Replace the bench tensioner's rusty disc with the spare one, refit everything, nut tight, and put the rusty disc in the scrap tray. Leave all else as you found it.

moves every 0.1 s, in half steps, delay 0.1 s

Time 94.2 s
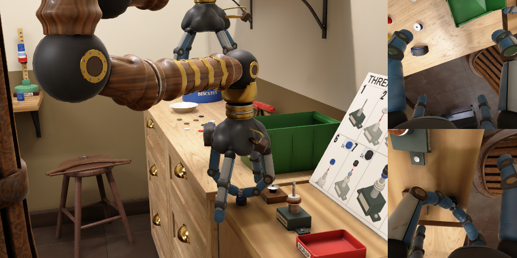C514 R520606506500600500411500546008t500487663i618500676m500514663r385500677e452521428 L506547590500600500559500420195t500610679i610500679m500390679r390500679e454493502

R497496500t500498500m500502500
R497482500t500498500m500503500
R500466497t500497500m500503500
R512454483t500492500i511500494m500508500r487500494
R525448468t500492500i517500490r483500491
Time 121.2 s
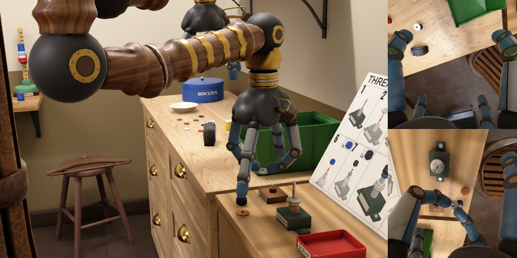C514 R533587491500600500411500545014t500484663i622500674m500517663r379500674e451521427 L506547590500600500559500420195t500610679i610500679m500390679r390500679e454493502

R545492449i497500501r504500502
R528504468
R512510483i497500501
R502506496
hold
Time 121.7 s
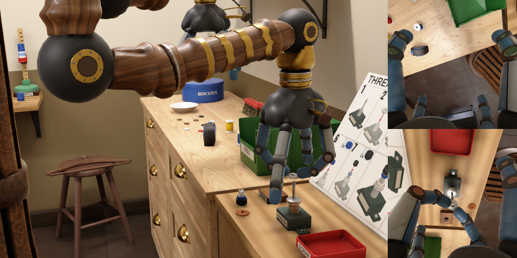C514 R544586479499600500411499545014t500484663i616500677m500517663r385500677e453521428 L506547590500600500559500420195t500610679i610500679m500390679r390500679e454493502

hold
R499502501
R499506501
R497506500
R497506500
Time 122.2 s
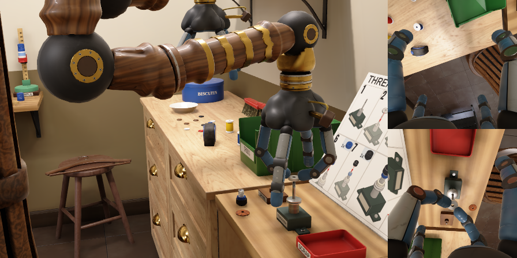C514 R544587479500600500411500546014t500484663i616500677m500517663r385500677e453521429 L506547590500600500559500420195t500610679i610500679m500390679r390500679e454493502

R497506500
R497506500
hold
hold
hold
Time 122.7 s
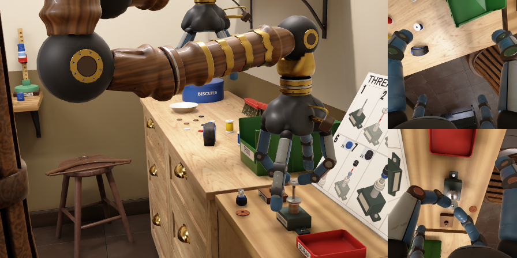C514 R544589479500600500411500546014t500484663i616500677m500517663r385500677e453521428 L506547590500600500559500420195t500610679i610500679m500390679r390500679e454493502

R499510501
R499522501
R497528500
R497528500
R497522500
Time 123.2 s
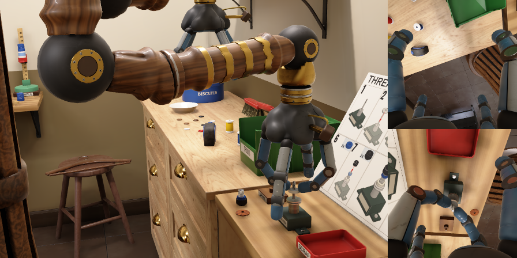C514 R544594479500600500411500546014t500484663i616500677m500517663r385500677e453521429 L506547590500600500559500420195t500610679i610500679m500390679r390500679e454493502

R497514500
hold
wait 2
Rt500504497m500495497
Rt500501499m500498499
Rt500499500m500501500
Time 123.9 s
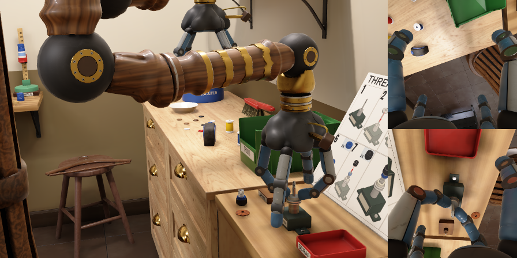C514 R544597479500600500411500546014t500484663i616500677m500517664r385500677e453521429 L506547590500600500559500420195t500610679i610500679m500390679r390500679e454493502

R497496500t500498500
R497486500t500497500m500503500
R499472501t500494500i513500494m500505500r487500494
R499460501i517500491r483500491
R496456501t500497500i521500487r483500490
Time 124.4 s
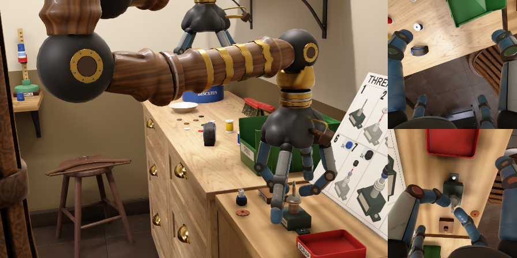C514 R544594479500600500411500546020t500480663i618500676m500520663r382500676e453521428 L506547590500600500559500420195t500610679i610500679m500390679r390500679e454493502

R494460503i518500487r484500489
R490470510i514500490r486500489
R475484526i508500493r489500491
R456498544i504500497
R441510560i502500498
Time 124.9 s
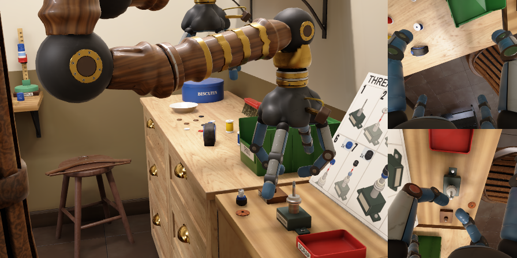C514 R542585482500600500411500546026t500477663i644500659m500523663r358500660e452521428 L506547590500600500559500420195t500610679i610500679m500390679r390500679e454493502

R434520567i503500497r498500499
R433532569i504500496
R437542564m500500499
R447542555i503500497
R460540543
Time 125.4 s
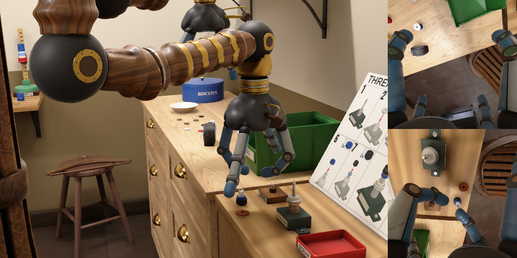C514 R525593499500600499411501546026t500477663i642500661m500523663r353500657e451521427 L506547590500600500559500420195t500610679i610500679m500390679r390500679e454493502

R475532526
R487524509i503500497
R496512501
Ri503500497
Ri503500497
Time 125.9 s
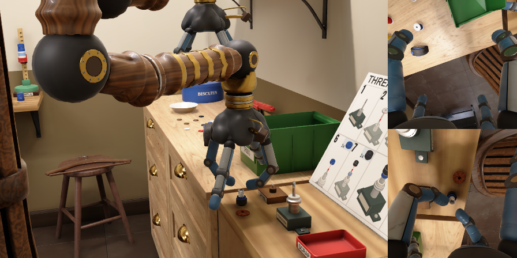C514 R520601506500600500411500546026t500477663i641500662m500522663r354500658e451521428 L506547590500600500559500420195t500610679i610500679m500390679r390500679e454493501

Ri503500497
Ri503500497
R497504500i503500497
R499512499
R499516499i505500496
R497514500
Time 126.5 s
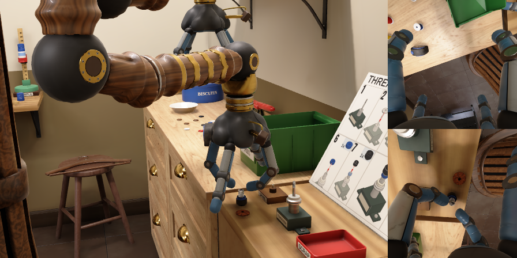C514 R520602505500600500411500546026t500477663i637500665m500522663r354500658e451521428 L506547590500600500559500420195t500610679i610500679m500390679r390500679e454493502

R497512500
R497510500i505500496
R497506500i504500496
hold
Ri504500496
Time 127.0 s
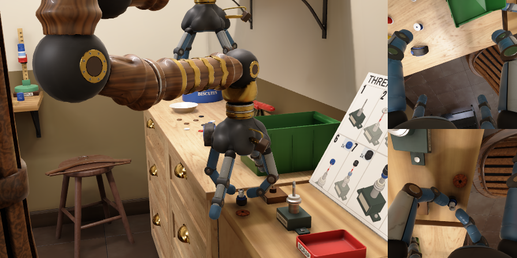C514 R520606505500600500411500546026t500477663i643500661m500522663r354500658e452521428 L506547590500600500559500420195t500610679i610500679m500390679r390500679e454493502

hold
Rt500503499i504500496m500498500
Rt500506499m500495500
R499498501t500505500
Rt500505500m500495500
Rt500505500m500495500
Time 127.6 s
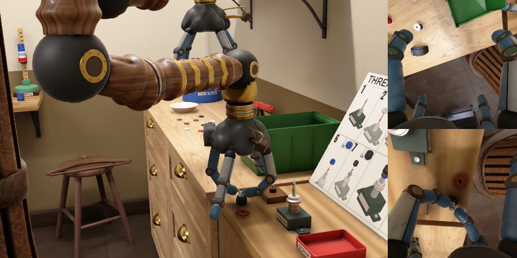C514 R520606505500600500411500546016t500482663i641500662m500518663r354500658e452521428 L506547590500600500559500420195t500610679i610500679m500390679r390500679e454493502

Rt500505500m500495500
Rt500505500m500495500
Rt500501499m500498498
Rt500502497i502500498m500495495r503500503
Rt500503496i497500503m500494494r508500507
Rt500504497i494500505m500494496r509500508
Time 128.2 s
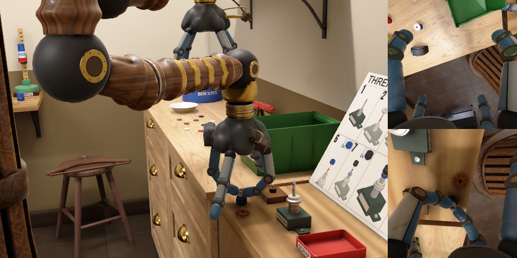C514 R520606505500600500411500546009t500486663i641500662m500515663r354500658e452521428 L506547590500600500559500420195t500610679i610500679m500390679r390500679e454493502

Ri493500505r509500507
R497496500i493500505r509500507
R497482500i495500504r508500505
R500468497i494500504r507500505
R513456485i496500502
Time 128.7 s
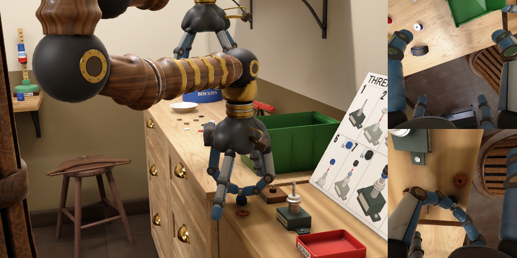C514 R520604505500600500411500546008t500487662i632500669m500515662r368500669e451521428 L506547590500600500559500420195t500610679i610500679m500390679r390500679e454493502

R526450470i499500501r505500503
R541442453r501500501
R553440442
R560450433r501500500
R565466428r500500499
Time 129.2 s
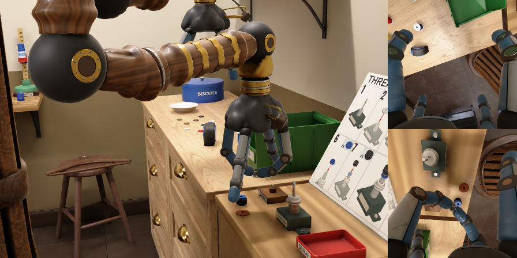C514 R529590496500600500411500545008t500487662i627500673m500515662r372500672e451521426 L506547590500600500559500420195t500610679i610500679m500390679r390500679e454493502

R559480437r501500500
R547492448r504500502
R528504466r507500504
R512510483
R502506496
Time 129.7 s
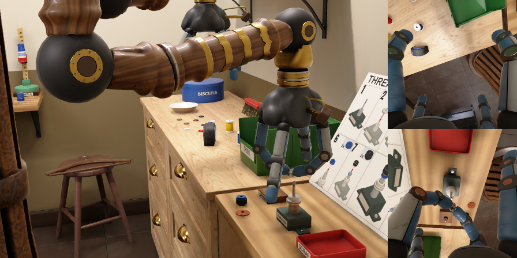C514 R543586480499600500411499546008t500487662i627500672m500515662r377500674e453521428 L506547590500600500559500420195t500610679i610500679m500390679r390500679e454493502

hold
hold
R499502501
R500504500
R499506501
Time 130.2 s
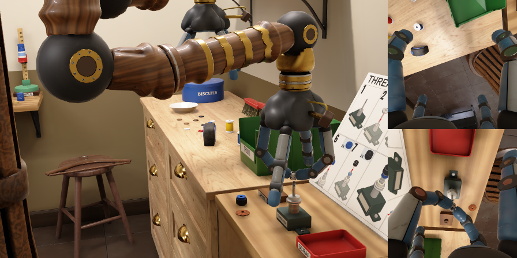C514 R544587479500600500411500546008t500487662i627500672m500515662r380500676e453521428 L506547590500600500559500420195t500610679i610500679m500390679r390500679e454493502

R499506501
R497506500
R497504500
R497502500
hold
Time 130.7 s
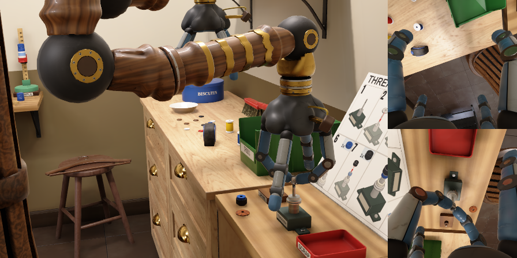C514 R544589479500600500411500546008t500487662i627500672m500515662r380500676e453521428 L506547590500600500559500420195t500610679i610500679m500390679r390500679e454493502

hold
R497508500
R497518500
R496524501
R497524503
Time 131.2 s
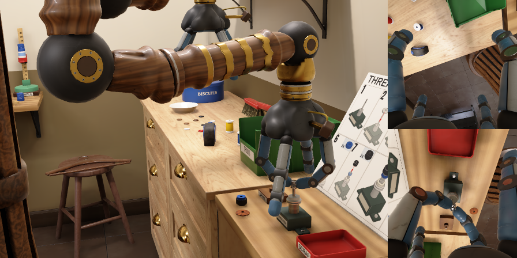C514 R544592479500600500411500546008t500487662i627500672m500515662r380500676e453521428 L506547590500600500559500420195t500610679i610500679m500390679r390500679e454493502

R499518501
R497510500
hold
R497500500
hold
hold
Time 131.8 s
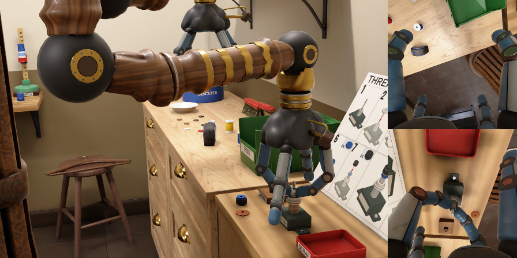C514 R544596479500600500411500546008t500487662i627500672m500515662r380500676e453521428 L506547590500600500559500420195t500610679i610500679m500390679r390500679e454493502

Rt500503498i501500499m500496498r501500500
Rt500501499m500499499
Rt500499500i501500500m500501500r499500500
R497496500t500498500m500501500r499500500
R497486500t500498500m500502500
R497472500t500497500m500502500
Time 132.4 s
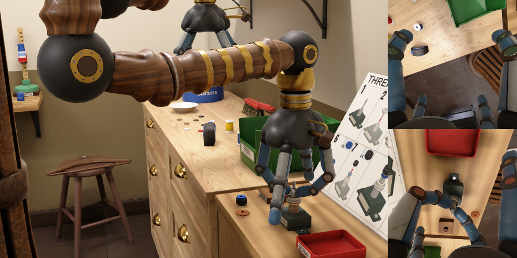C514 R544596479500600500411500546011t500485662i626500673m500516663r380500676e453521428 L506547590500600500559500420195t500610679i610500679m500390679r390500679e454493502

R497460500t500494500i503500498m500506500r496500497
R496458501t500493500i511500492m500506500r486500492
R494464505i513500490r484500490
R487476512i513500490r485500490
R468490533i509500492
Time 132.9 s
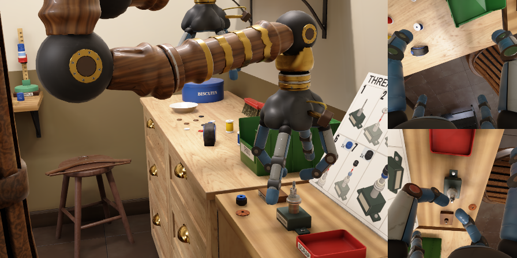C514 R543586480500600500411500546025t500477662i637500665m500522662r366500668e453521428 L506547590500600500559500420195t500610679i610500679m500390679r390500679e454493502

R449502554i506500495r492500494
R439516563r494500495
R436530566i502500498r495500496
R439544563i501500499r494500494
R443554559
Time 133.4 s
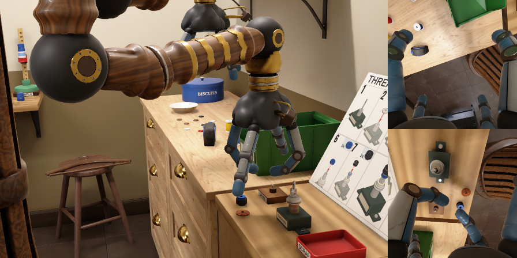C514 R528592497500600499411501546026t500477662i645500658m500523662r357500661e451521427 L506547590500600500559500420195t500610679i610500679m500390679r390500679e454493502

R453554549
R462548538r495500496
R477536522r495500496
R488526508
R494512503r497500497
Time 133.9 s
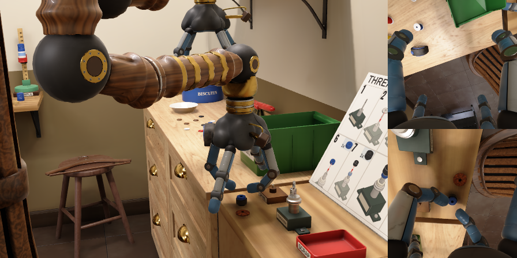C514 R520604505500600499411500546026t500477662i646500657m500523662r356500660e452521428 L506547590500600500559500420195t500610679i610500679m500390679r390500679e454493501

R497502500
hold
hold
R500504500
R500510500
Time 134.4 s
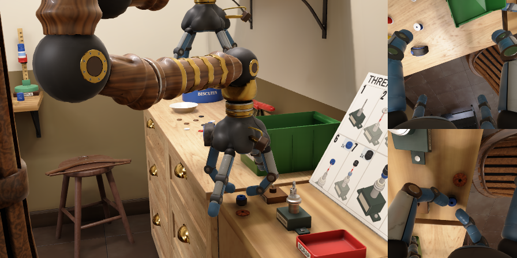C514 R520605506500600500411500546026t500477662i646500657m500523662r354500658e452521428 L506547590500600500559500420195t500610679i610500679m500390679r390500679e454493502

R499510501
R497508500
hold
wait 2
Rt500504501m500496501
hold
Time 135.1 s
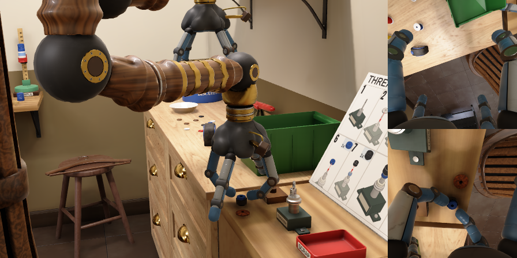C514 R520607506500600500411500546026t500477662i646500657m500523662r354500658e452521428 L506547590500600500559500420195t500610679i610500679m500390679r390500679e454493502

Rt500505500m500495500
Rt500505500m500494500
Rt500505500m500494500
Rt500505500m500495500
Rt500501499m500498498
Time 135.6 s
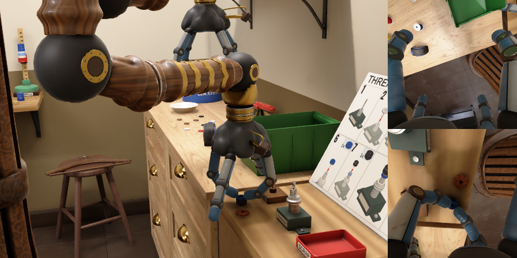C514 R520607506500600500411500546012t500484663i646500657m500516664r354500658e452521428 L506547590500600500559500420195t500610679i610500679m500390679r390500679e454493502

Rt500502497i497500503m500496496r503500502
Rt500503496i493500506m500494495r508500506
Rt500504497i492500506r508500506
Ri492500506m500493496r508500506
R499496501i492500506r508500506
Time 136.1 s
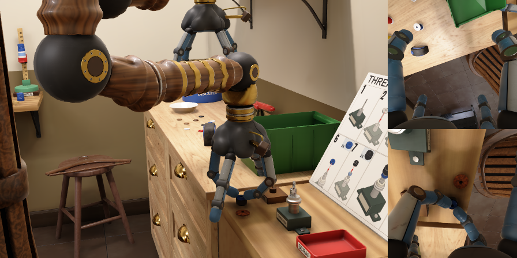C514 R520607506500600500411500546012t500484663i639500663m500516663r361500663e452521428 L506547590500600500559500420195t500610679i610500679m500390679r390500679e454493502

R497480500i492500505r508500505
R499462499t500505497i492500505r508500505
R509450486i492500505r508500505
R525444471i492500505r507500504
R540438455i492500505r507500504
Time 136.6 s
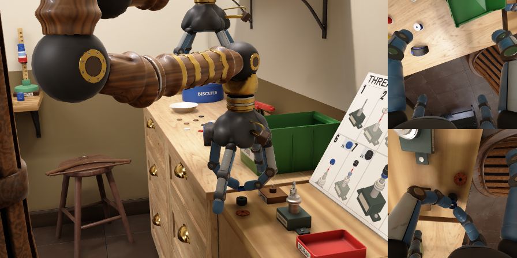C514 R521600504500600500411500546011t500484663i629500670m500516664r372500670e451521427 L506547590500600500559500420195t500610679i610500679m500390679r390500679e454493502

R553438442i491500504r507500504
R562448431i492500504r506500503
R566464427r506500503
R559480434
R547492445
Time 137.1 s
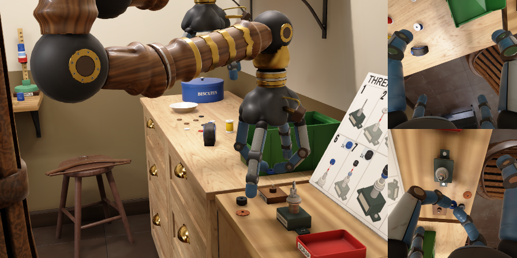C514 R536586488500600500411500545011t500485663i617500676m500516664r382500675e451521427 L506547590500600500559500420195t500610679i610500679m500390679r390500679e454493502

R529502464
R513508482
R503506494
hold
hold
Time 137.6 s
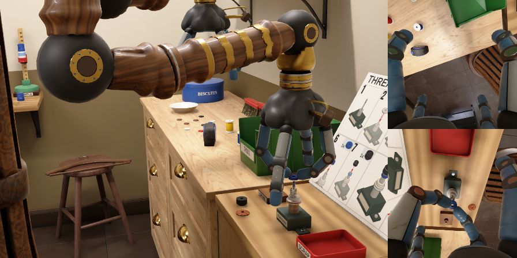C514 R544586479500600500411500546011t500485663i616500677m500516664r384500676e453521428 L506547590500600500559500420195t500610679i610500679m500390679r390500679e454493502

R499502501
R499506501
R499506501
R497506503
R496506501
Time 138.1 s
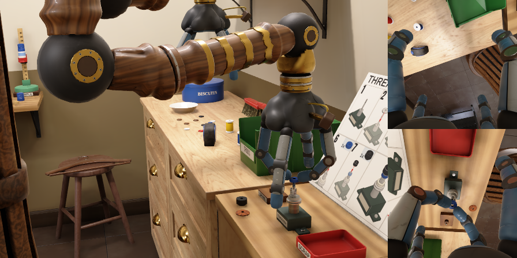C514 R544588479500600500411500546011t500485663i616500677m500516664r384500676e453521428 L506547590500600500559500420195t500610679i610500679m500390679r390500679e454493502

R497506500
hold
hold
hold
R497506500
R497512500
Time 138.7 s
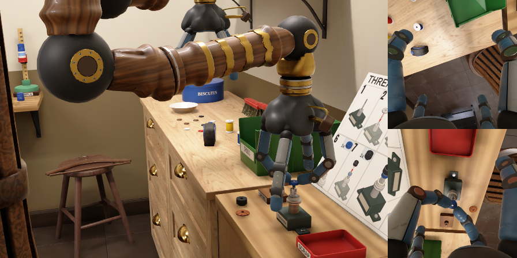C514 R544589479500600500411500546011t500485663i616500677m500516664r384500676e453521428 L506547590500600500559500420195t500610679i610500679m500390679r390500679e454493502

R497510500
R497508500
hold
hold
Rt500503498m500495497
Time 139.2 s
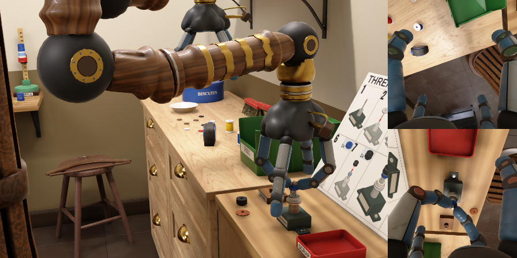C514 R544592479500600500411500546011t500484663i616500677m500516663r384500676e453521428 L506547590500600500559500420195t500610679i610500679m500390679r390500679e454493502

Rt500501499m500498499
Rt500499500m500501500
R499498501t500498500m500502500
R499486501t500498500m500503500
R496470501t500496500i505500497m500504500r495500498
R496456501t500494500i516500491m500507500r483500491
R497448500i521500488r480500488
R497458500i520500488m500504500r481500488
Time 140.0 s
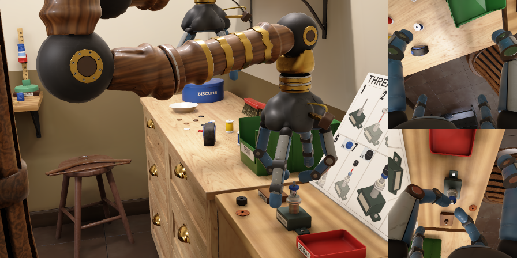C514 R544585479500600500411500546023t500479663i625500672m500521663r374500672e453521428 L506547590500600500559500420195t500610679i610500679m500390679r390500679e454493502

R497474500i515500489r486500490
R499488501i509500493r490500493
Ri504500496
R497498500i505500496r497500498
Ri504500496
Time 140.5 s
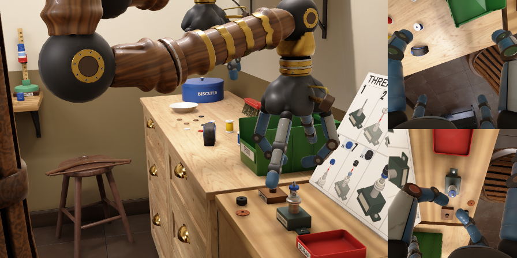C514 R544580479500600500411500546027t500477663i642500661m500524663r355500659e453521429 L506547590500600500559500420195t500610679i610500679m500390679r390500679e454493502

hold
Rt500489507i498500502m500510507r503500503
Rt500466517i485500511m500531515r515500511
Rt500443519i472500518m500566518r528500518
Rt500434509i469500517m500568510r530500517
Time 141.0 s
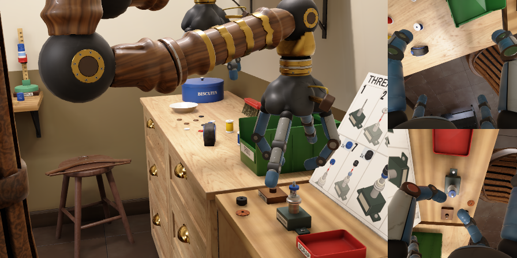C514 R544580479500600500411500546050t500464672i642500661m500534671r359500662e453521429 L506547590500600500559500420195t500610679i610500679m500390679r390500679e454493502

Rt500450500i478500511m500556500r522500511
Rt500469495
Rm500513497
Rr502500500
hold
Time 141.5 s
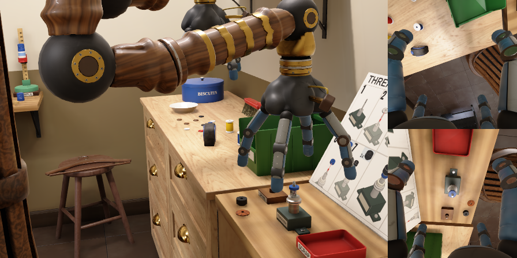C514 R544580479500600500411500546195t500392679i611500679m500608680r390500679e453521429 L506547590500600500559500420195t500610679i610500679m500390679r390500679e454493502

R493498504t500511500i495500500m500496500r504500500
R484498515500502500500t500514500i489500500m500490500r509500500
R474500525500504500500i489500500m500489500r512500500
R468500533500504500500t500506499i490500499m500490499r511500499
R465498536500504500500t500504500i490500499m500490499r510500499
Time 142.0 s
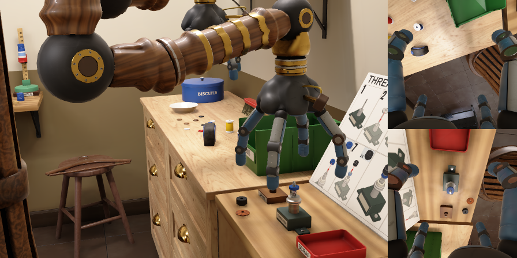C514 R541580482500600500412500547177t500403679i600500679m500600680r400500679e453521428 L506547590500600500559500420195t500610679i610500679m500390679r390500679e454493502

R463498537500504500500t500504500i489500499m500489499r511500499
R462502536500504500500t500505500i488500500m500488500r512500500
R462506536500506500500t500507500i487500500m500487500r513500500
R464510534500506500500t500507500i487500500m500487500r513500500
R466514534501504499500t500508500i487500500m500488500r513500500
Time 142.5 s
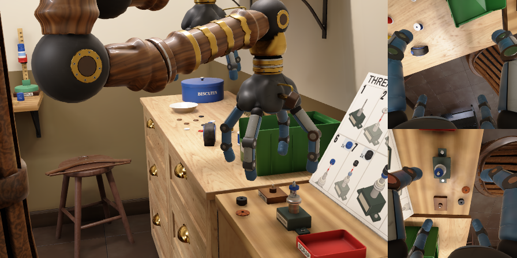C514 R532581492500600499414500551152t500411679i583500679m500583679r417500679e451521427 L506547590500600500559500420195t500610679i610500679m500390679r390500679e454493502

R468518533503504500500t500508500i487500500m500488500r513500500
R469520532501506501500t500509500i488500500m500488500r513500500
R471524530500506500500t500509500i488500500m500488500r512500500
R474528527500506500500t500510500i488500500m500488500r512500500
R475528523500504500500t500511500i488500500m500488500r512500500
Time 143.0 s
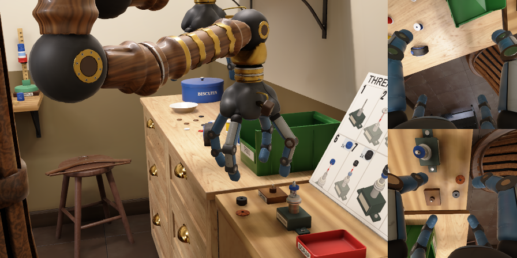C514 R524587501500600500417500556121t500424679i565500679m500565679r436500678e451521427 L506547590500600500559500420195t500610679i610500679m500390679r390500679e454493502

R481530518501504499500t500512500i488500500m500488500r511500500
R487530512501504499500t500512500i488500500m500488500r511500500
R491528505500504500500t500512500i489500500m500488500r511500500
R496524504t500512500i489500500m500488500r511500500
R499524501500502500500t500512500i488500500m500488500r511500500
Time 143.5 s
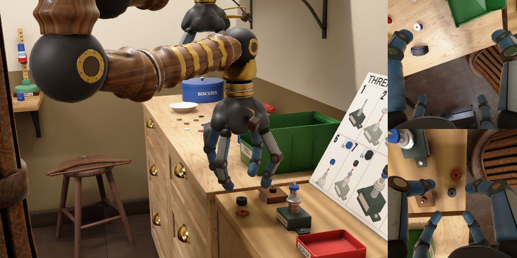C514 R520595505500600500419500559085t500442679i547500679m500547679r453500679e451521427 L506547590500600500559500420195t500610679i610500679m500390679r390500679e454493501

R497522500t500512500i488500500m500488500r511500500
R497520500501502499500t500512500i488500500m500488500r512500500
R497516500501502499500t500512500i495500500m500495500r510500500
Rt500512500i495500500m500494500r505500500
Rt500506499i498500499m500498499
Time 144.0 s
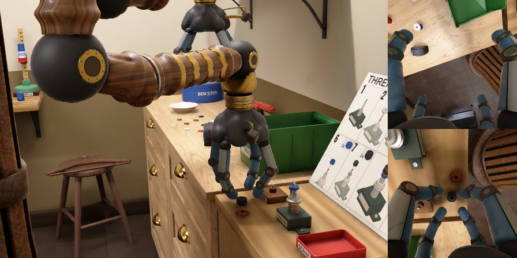C514 R520601506500600500420500560050t500461679i531500679m500531679r469500679e451521428 L506547590500600500559500420195t500610679i610500679m500390679r390500679e454493502

Rt500505498i488500496m500487496r510500496
Rt500503500i498500500m500499500r501500500
Rt500503499i496500498m500496498r505500498
Rt500498501i504500502m500504502r496500502
R499504501t500500501i502500501m500502501r498500501
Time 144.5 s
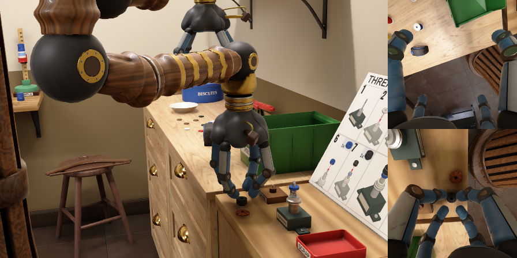C514 R520601505500600500420500560035t500470678i525500677m500525678r475500678e451521428 L506547590500600500559500420195t500610679i610500679m500390679r390500679e454493502

R501512501t500505498i493500497m500493497r507500497
R501516501t500500501i501500501m500502501r499500501
R499516501t500501500i500500501m500501500r500501500
R497516500t500503499i496500499m500497499r504500499
R497512500t500501500i503500501m500503501r497500501
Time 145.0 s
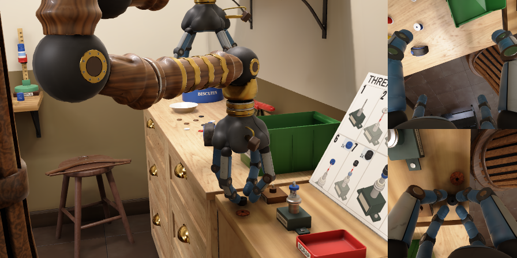C514 R520605506500600500420500560034t500471678i525500678m500525678r475500678e452521429 L506547590500600500559500420195t500610679i610500679m500390679r390500679e454493502

R497506500t500500501
R497502500
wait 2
Rt500502500i499500500m500499500r501500500
Rt500505500i495500500m500496500r505500500
Rt500505500
